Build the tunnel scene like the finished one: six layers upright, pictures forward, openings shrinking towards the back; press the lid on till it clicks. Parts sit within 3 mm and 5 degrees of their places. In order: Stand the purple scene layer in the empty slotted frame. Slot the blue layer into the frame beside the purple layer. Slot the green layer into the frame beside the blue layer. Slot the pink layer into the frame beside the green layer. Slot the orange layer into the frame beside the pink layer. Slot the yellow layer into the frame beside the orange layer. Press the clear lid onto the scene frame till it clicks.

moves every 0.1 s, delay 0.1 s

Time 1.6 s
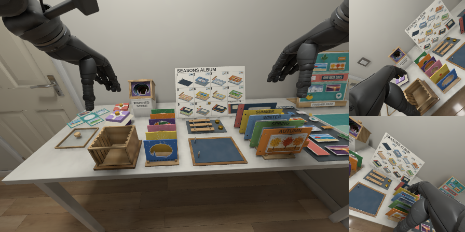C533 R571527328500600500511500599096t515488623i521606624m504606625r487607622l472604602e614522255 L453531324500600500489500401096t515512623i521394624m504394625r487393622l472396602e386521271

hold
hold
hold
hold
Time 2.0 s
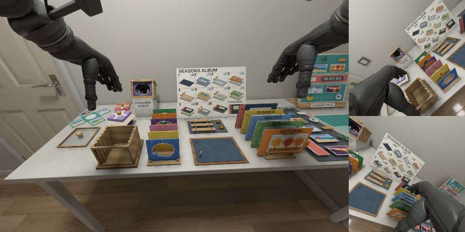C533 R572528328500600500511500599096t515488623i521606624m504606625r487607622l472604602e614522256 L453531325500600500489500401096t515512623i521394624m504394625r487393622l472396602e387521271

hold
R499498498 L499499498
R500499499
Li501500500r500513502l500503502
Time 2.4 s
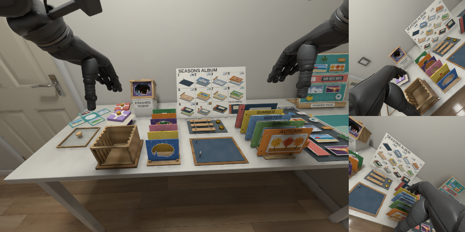C533 R572528328500600500511500599096t515488623i521606624m504606625r487607622l472604602e615522256 L453531325500600500489500401096t515512623i521394624m504394625r487393622l472396602e387521271

Li502500500m501500500r500546492l502524507
Lm502500500r502561468l506556494
Li502500500r503551450l507561465
Lr502522454l505538452
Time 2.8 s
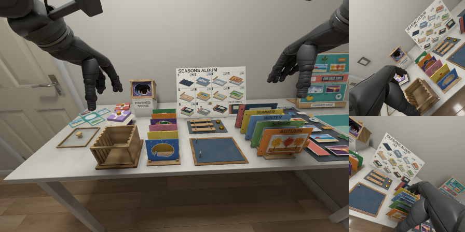C533 R572528328500600500511500599096t515488623i521606624m504606625r487607622l472604602e615522256 L453531325500600500489500401096t515512623i523395624m506394625r489455593l477451597e387521271

Lr501505474l501510466
Ll500500488
Lt500499500i500503501m500501500r500500497l501500495
L504502504t500494501i500510501m500507500
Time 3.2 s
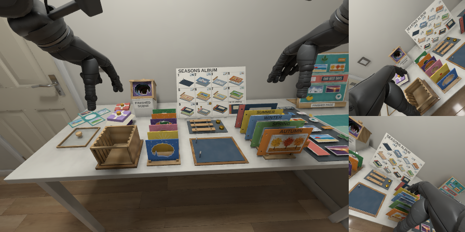C533 R572528328500600500511500599096t515488623i521606624m504606625r487607622l472604602e615522256 L453531325500600500489500401096t515512623i524395624m506394625r490460567l478462562e387521271

L509507511499499500500t500489501i500515501m500512500
L513511516498498500500t500485501i500512500m500512500
L515513519498497500500t500487500i500510499m500512500
L516513520498498500500t500488500i500511500m500512500
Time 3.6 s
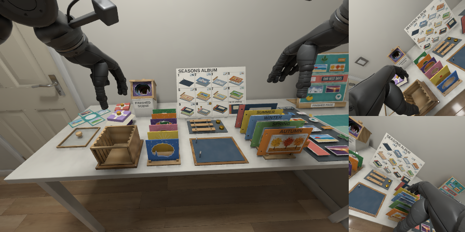C533 R572528328500600500511500599096t515488623i521606624m504606625r487607622l472604602e615522256 L458535330500600498491498400073t515497624i524411625m506408625r490460566l479461560e391521276

L517513520498498500500t500487500i500512500m500512500
L516513520499498500500t500487500i500513500m500512500
L516513520499497500500t500489500i500512500m500512500
L516513520499498500500t500490500i500512500m500512500
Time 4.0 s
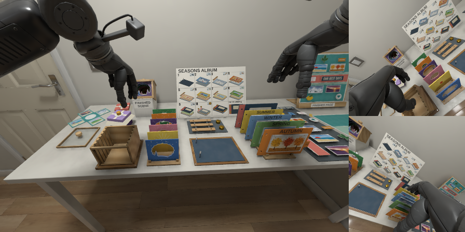C533 R572528328500600500511500599096t515488623i521606624m504606625r487607622l472604602e615522256 L464541339500600495494495400043t515482624i524427625m506423625r490460566l479461560e397521282

L516513520498498500500t500491500i500512500m500512500e518499513
L515513519498498500500t500491500i500505500m501512500
L515513519498497500500t500491500i500505500m501505500
L515514519499497500500t500496500m500505500
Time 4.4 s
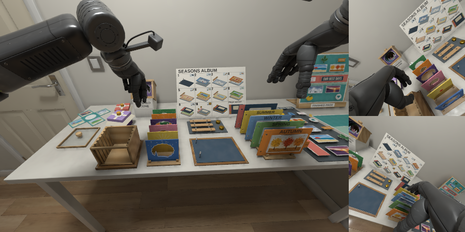C533 R572528328500600500511500599096t515488623i521606624m504606625r487607622l472604602e615522256 L470547347500600492497492400021t515472624i524436625m507437626r490460566l479461560e405521287

L516514521499498500500t500496500
L516514520499498500500t500498499i500502499m500503499
L516513520498498500500t500499500i500501500m500501500
L515513519498497500500t500499500
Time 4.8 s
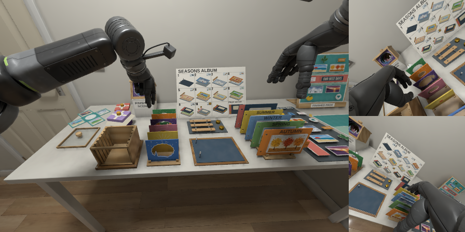C533 R572528328500600500511500599096t515488623i521606624m504606625r487607622l472604602e615522255 L477552355500599489500489401014t515468624i524439625m506439625r490460566l479461560e413523292

L515513519i500499500
L515516518499498500500
L513519516499498500500e520507510
L511522512499498500500e515508508
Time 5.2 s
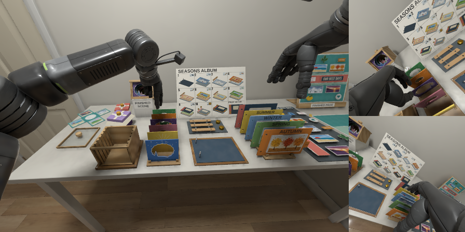C533 R572528328500600500511500599096t515488623i521606624m504606625r487607622l472604602e615522255 L482559362500599487503487401014t515468624i524439625m506439626r490460566l479461560e421525297

L508524508e510508507
L505526504500499500500
L502525500
L501518498
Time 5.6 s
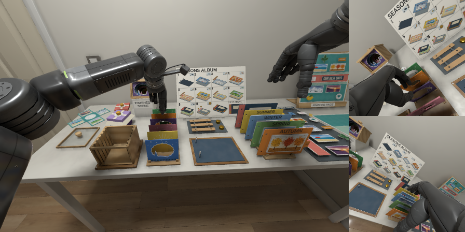C533 R572528328500600500511500599096t515488623i521606624m504606625r487607622l472604602e614522255 L485569365500599486504486401014t515468624i524439625m506439626r490460566l479461560e423529299

L500508498
hold
hold
hold
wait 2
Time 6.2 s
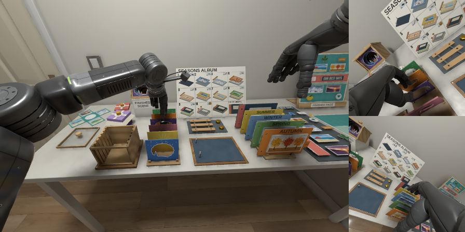C533 R572528328500600500511500599096t515488623i521606624m504606625r487607622l472604602e615522255 L485571364500599486504486401014t515468624i524439625m506439626r490460566l479461560e423530299

L498498499
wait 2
L499498498
hold
L499499499
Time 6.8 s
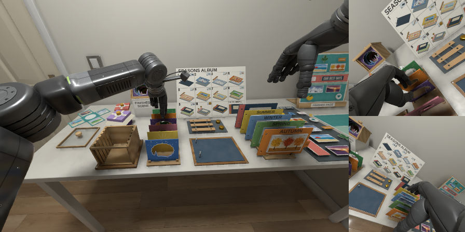C533 R572528328500600500511500599096t515488623i521606624m504606625r487607622l472604602e615522255 L485571364500599486504486401014t515468624i524439625m506439626r490460566l479461560e422530299

L499505498499500499500
L499513497t500499500m500502500
L499515496t500495500i500504500m500506500
L499512497
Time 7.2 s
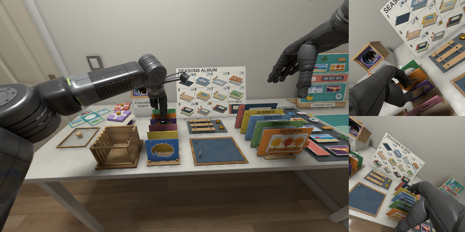C533 R572528328500600500511500599096t515488623i521606624m504606625r487607622l472604602e615522255 L485574364501599485504485401013t515467624i524439625m506440626r490460566l479461560e421532299

Lt500495500i500504500m500506499
L500502498t500495500i500504500m500506499
Li500504500m500505500
Lt499500500i500504500m500499500
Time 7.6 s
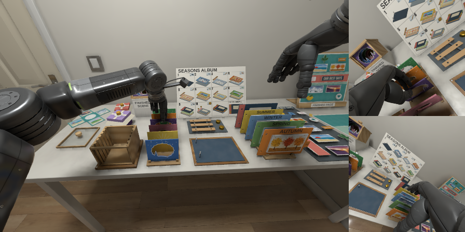C533 R572528328500600500511500599096t515488623i521606624m504606625r487607622l472604602e615522255 L485576363501599486504486401002t515462625i524444625m506447625r490460566l479461560e421532299

Li500505500m500499499
Lt500495499i499500500m500503499
L499495500t501489497i499502499m500506498r500499498l500499499
L499488501t502484495i498504498m499508498r500500497l500500497
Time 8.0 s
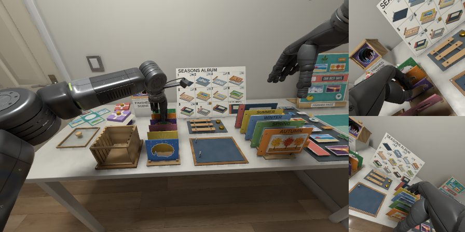C533 R572528328500600500511500599096t515488623i521606624m504606625r487607622l472604602e615522255 L485576363501599485504485401000t515462625i524446626m507447625r490460566l479461560e421532299

L499475502t502484494i499506497m499509496l501500497
L499462503r500500497l501500497
L499451501504501500500i499507497r500500497l501499497e508477493
L499446496509500500500
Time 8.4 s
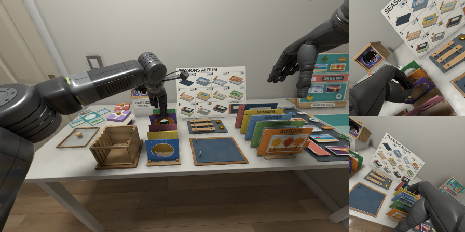C533 R572528328500600500511500599096t515488623i521606624m504606625r487607622l472604602e615522255 L485566364501599486504486401000t515460624i524446625m507448626r490460562l479461556e423527298

L494447486513500501500m499509495r500500497l500500498
L485453477514500501500l500500498
L472469469511500502500
L462486464i498506498r500499498l500499498
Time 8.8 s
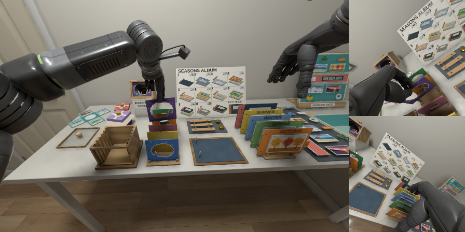C533 R572528328500600500511500599096t515488623i521606624m504606625r487607622l472604602e614522255 L482547359500600502504502400000t516460624i524446625m507448626r490460559l479460554e415519291

L456499462501500502500e453502476
L454503461499500502500e454505474
L454504461499500503500r500499498l500499499e456507472
L454504461
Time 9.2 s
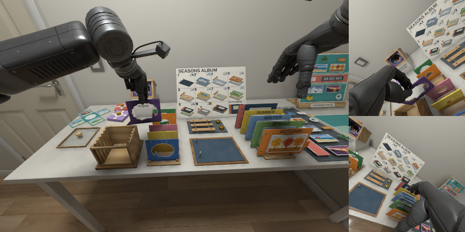C533 R572528328500600500511500599096t515488623i521606624m504606625r487607622l472604602e615522255 L465546345497600505504506400000t516460624i523446625m507448626r490459558l479459552e397521281

L456504462499500502500
L458503463499500502500t501486495m498509495r499498499
L464503468499500502500
L473502476499500502500
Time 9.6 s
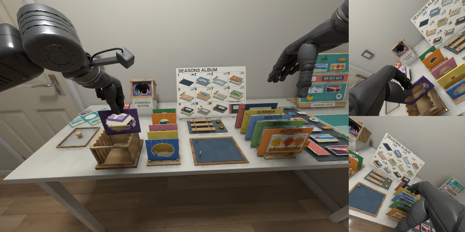C533 R572527328500600500511500599096t515488623i521606624m504606625r487607622l472604602e615522256 L449548331495600505504506400000t516460624i523446625m507448625r490458556l478458551e383527270

L484501486
L494499494
hold
hold
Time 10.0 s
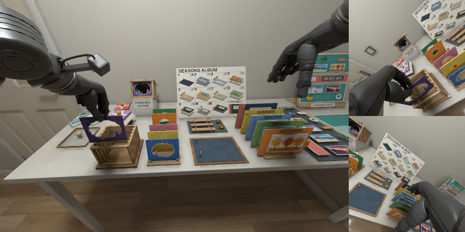C533 R572528328500600500511500599096t515488623i521606624m504606625r487607622l472604602e615522256 L443549326493600505504505400000t515460624i523446625m506448625r490457556l478458551e380529267

hold
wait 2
L501499499
hold
hold
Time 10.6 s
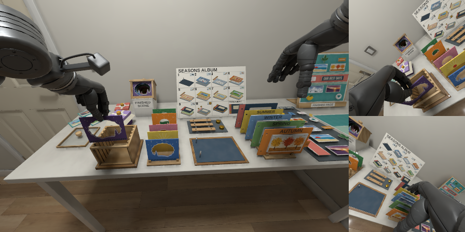C533 R572528328500600500511500599096t515488623i521606624m504606625r487607622l472604602e615522256 L443548326493600504504505400000t515460624i523446625m506448625r490457556l478458551e380529267

Lt500486495
hold
hold
L500500498501507501500
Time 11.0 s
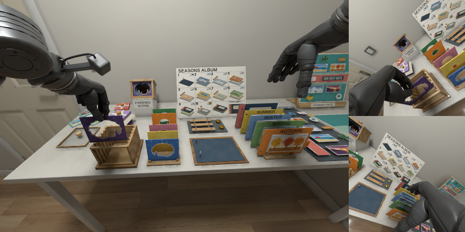C533 R572528328500600500511500599096t515488623i521606624m504606625r487607622l472604602e615522256 L443548326493600504504505400000t515460624i523446625m506448625r490457556l478458551e380528267

L500501498502513501500
L500503499501511501500
L500505499e496502496
L500505499
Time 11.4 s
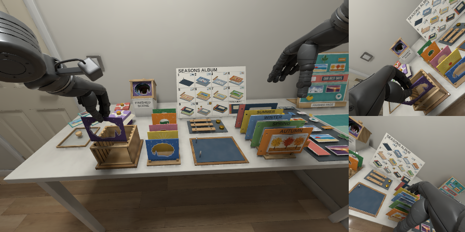C533 R572528328500600500511500599096t515488623i521606624m504606625r487607622l472604602e615522256 L443550326492600506491506401000t515460624i523446625m506448625r490457556l478458551e378531266

L501504499
L501505499
L502505499
L502506499
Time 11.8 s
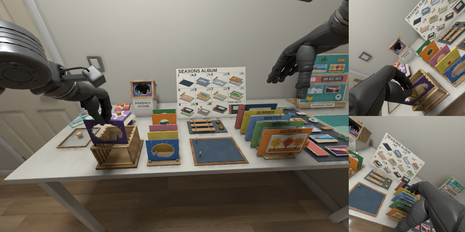C533 R572528328500600500511500599096t515488623i521606624m504606625r487607622l472604602e615522256 L444553326492600506491506401000t515460624i523446625m506448625r490457556l478458551e378532266

L501506499500500499500
L498507499500500498500
L496506498501500497500
L497504498
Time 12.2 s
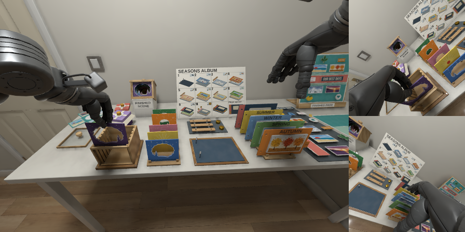C533 R572528328500600500511500599096t515488623i521606624m504606625r487607622l472604602e615522256 L443556326495600507492506401000t515460624i523446625m506448625r490457556l478458551e376534265

hold
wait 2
Lt499487496m499510495
L500500499500500499500
L498509500499500498500
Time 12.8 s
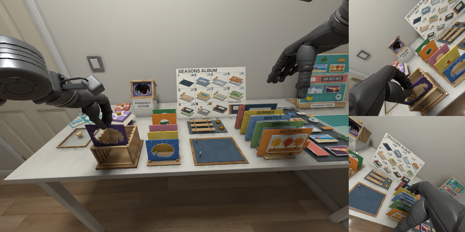C533 R572528328500600500511500599096t515488623i521606624m504606625r487607622l472604602e615522256 L443556326495600507492507401000t515461625i523446625m505449625r490457556l478458551e376534264

L497520500499500496500
L497531500
L498536499
L500533498
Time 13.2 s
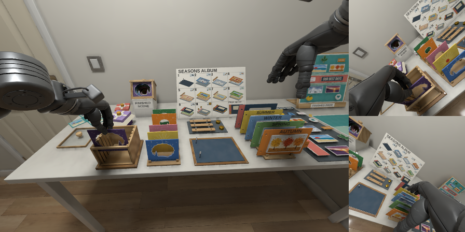C533 R572528328500600500511500599096t515488623i521606624m504606625r487607622l472604602e615522256 L442565327499600506492506401000t514461625i523446625m505449625r490457556l478458551e373540262

L500526498
L500514499
hold
hold
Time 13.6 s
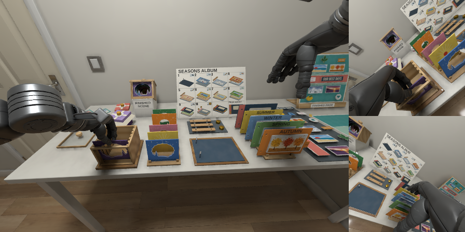C533 R572528328500600500511500599096t515488623i521606624m504606625r487607622l472604602e615522256 L442574326499600506492506401000t514461625i523446625m505449625r490457556l478458551e372543262

hold
L501500499t500493498i500503499m500505498
L501501499t500501500i500501500m500501500
Li500499500m500499500
L500499498t500502500i500498500m500499500
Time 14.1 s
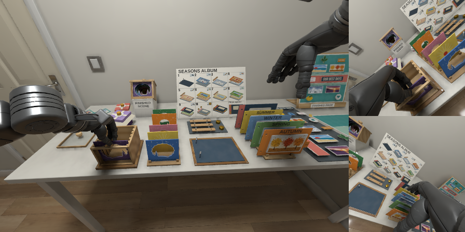C533 R572528328500600500511500599096t515488623i521606624m504606625r487607622l472604602e615522256 L442574327499600506492506401000t514461625i524446626m505448626r490457556l478458551e372543262

L500495498t500503500m500498499
L502488499t500504500i500497499m500497499
L511482501499499500500t500509500i500493500m500492499r500501504l500501502e509485510
L523480502497498500500t501505500i500495500m501493500l501502505e518476520
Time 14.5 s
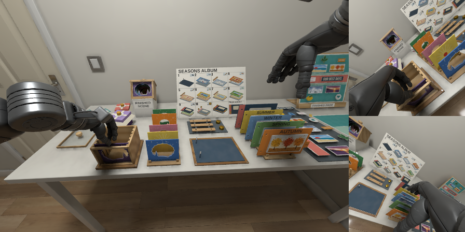C533 R572528328500600500511500599096t515488623i521606624m504606625r487607622l472604602e615522256 L444571327499600506492506400008t514465625i524442625m505444625r490457556l478459552e373541263

L540485504495497500500r500502507l500501504
L553492506493496500500t501500500
L560498507492495500500r500499503l500500502
L562499507492495499500r500500502e554476542
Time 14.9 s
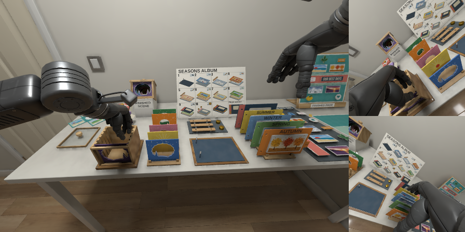C533 R572528328500600500511500599096t515488623i521606624m504606625r487607622l472604602e615522256 L461567329499600497497497400015t515468625i524439625m506439625r490459563l478460556e387530278

L562499506493495499500t500499500r500500502e557477536
L558500505493495499500l501500502
L545507503495496500500
L528512501497498500500r500501501
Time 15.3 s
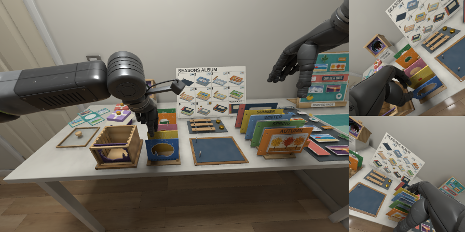C533 R572528328500600500511500599096t515488623i521606624m504606625r487607622l472604602e614522255 L483568330500599487504487401014t515468625i524439625m506439625r490459565l478460558e407523290

L512511499
L503504499500500499500l500501501
L499500499500500499500
hold
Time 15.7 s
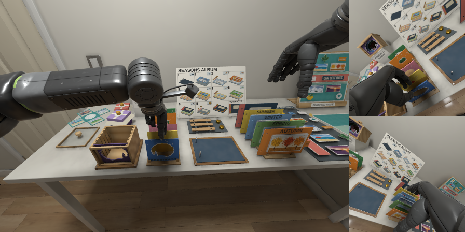C533 R572527328500600500511500599096t515488623i521606624m504606625r487607622l472604602e615522255 L487571331501599486504486401014t515468625i524439625m506439625r490460566l478461559e411524292

hold
hold
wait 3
L498507498
L498514497t500496500i500502500m500503500
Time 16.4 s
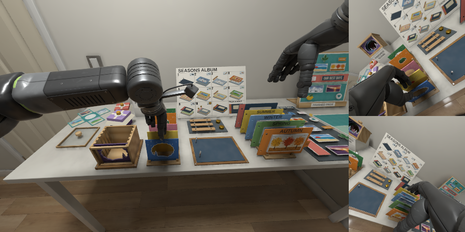C533 R572527328500600500511500599096t515488623i521606624m504606625r487607622l472604602e614522255 L487571331501599486504486401014t515468625i524439625m506439625r490460566l478461559e410524292

L498515496500501499500t500494500i500504500m500505500
L499509497t500494500i500504500
L499504498t500494500i500505500m500505500
Lt500494500i500505500m500505500
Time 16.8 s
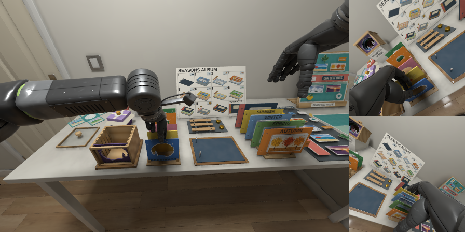C533 R572527328500600500511500599096t515488623i521606624m504606625r487607622l472604602e615522255 L486576330501599486503486401003t515461625i524443625m506444625r490460566l478461559e409527292

Li500505500m500505500
Lt500499499i500505500m500500499
Lt500492497i499502499m500503498
L499499499t501486495i499504498m500505497r500500497l501499498
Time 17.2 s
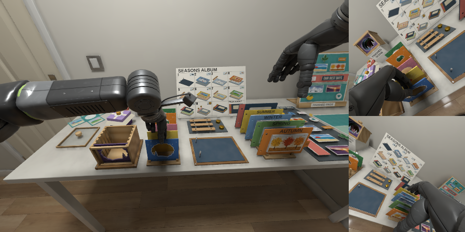C533 R572527328500600500511500599096t515488623i521606624m504606625r487607622l472604602e614522255 L486576330501599486503486401000t515461625i524446626m506446625r490460566l478461559e409527292

L499493500t501482493i498505497m500507497
L499485501r500500497l501499497
L499471503t501484494i498507497r500500497l501500498e504486495
L500460503501500500500m499508496l501500498
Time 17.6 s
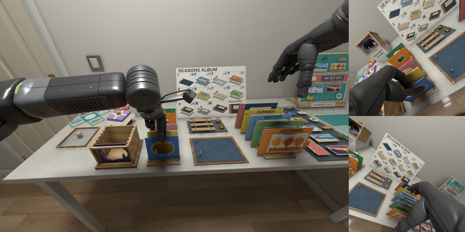C533 R572527328500600500511500599096t515488623i521606624m504606625r487607622l472604602e615522255 L486571330501599486503486401000t515458624i523445625m507446625r490460562l479460556e409525292

L500449500506501501500t501486495r500500497l500500498
L498446494510503501500
L488449491514504501500r500499497l500500498
L476457490514504502500e479487479
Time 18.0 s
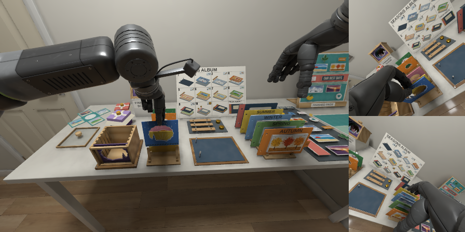C533 R572528328500600500511500599096t515488623i521606624m504606625r487607622l472604602e614522255 L485552330500600497500497400000t515459624i523445625m507446625r490460560l479460554e409517287

L460474494509503502500r500499498l500499498e467498477
L449491499504501502500e461509478
L441503503501500503500t502485494r500499498l500499498
L441505503500500503500
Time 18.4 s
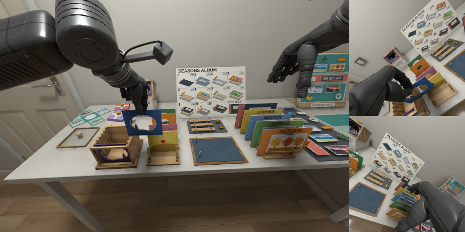C533 R572528328500600500511500599096t515488623i521606624m504606625r487607622l472604602e615522256 L467546330497600506498506400000t515459624i523445625m507446625r490459557l478459552e395519278

L443505502500500503500
L447503501500500502500r500498499l500499499
L458503500500500502500
L470502500e485509485
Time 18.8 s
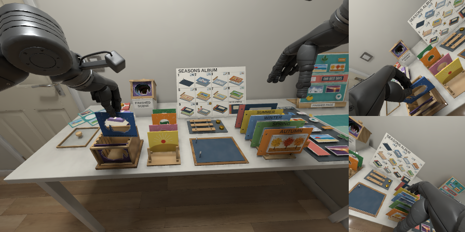C533 R572528328500600500511500599096t515488623i521606624m504606625r487607622l472604602e615522256 L447548330494600506498506400000t515459624i523445625m507446625r490457556l478458551e382528270

L484501500e492504491
L494499500500500501500
hold
hold
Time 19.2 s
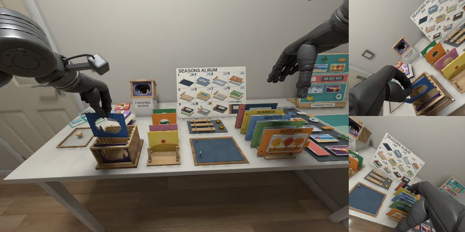C533 R572528328500600500511500599096t515488623i521606624m504606625r487607622l472604602e615522256 L443549331493600506497506400000t515459624i523445625m507446625r490457556l478458551e380529268

hold
hold
hold
L501499498
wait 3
L501502498500498501500
L502505497501497502500
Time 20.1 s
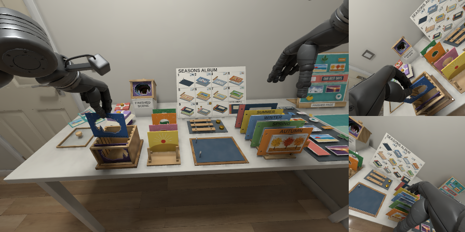C533 R572528328500600500511500599096t515488623i521606624m504606625r487607622l472604602e615522256 L443549330493600506498506400000t515459624i523445625m507446625r490457556l478458551e380529268

L502506497501497502500
L501506498
L501505499
L502505499
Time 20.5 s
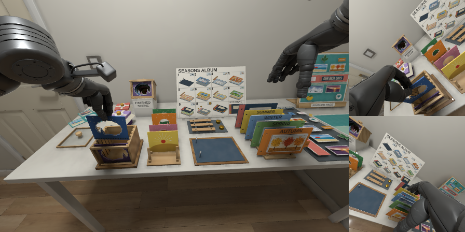C533 R572528328500600500511500599096t515488623i521606624m504606625r487607622l472604602e615522256 L443552330491599506501506400000t515459624i523445625m507446625r490457556l478458551e380529268

L502505499
L500506499500500499500
L498507499500500498500
L497506499500500497500
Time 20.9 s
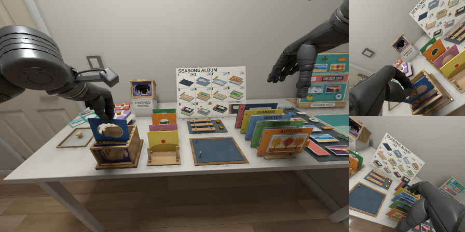C533 R572528328500600500511500599096t515488623i521606624m504606625r487607622l472604602e615522256 L444554330492599506501506400000t515459624i523445625m507446625r490457556l478458551e380531268

L498504498
hold
L500499499
hold
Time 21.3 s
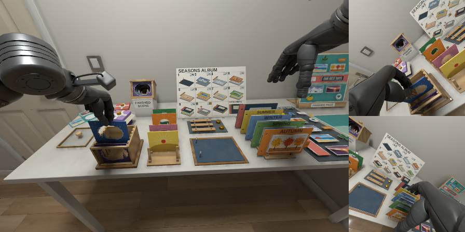C533 R572528328500600500511500599096t515488623i521606624m504606625r487607622l472604602e615522256 L443556330494600506501506400000t515459624i523445625m507446625r490457556l478458551e379532267

hold
L497509499500500497500
L494520499499500494500
L495532499
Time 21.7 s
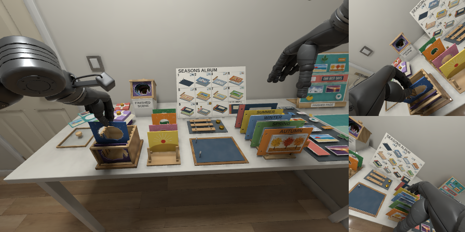C533 R572528328500600500511500599096t515488623i521606624m504606625r487607622l472604602e615522256 L442559330497600506501506400000t515459624i523445625m507446625r490457556l478458551e377535266

L497537499
L500537499e495512497
L500531499
L501517499
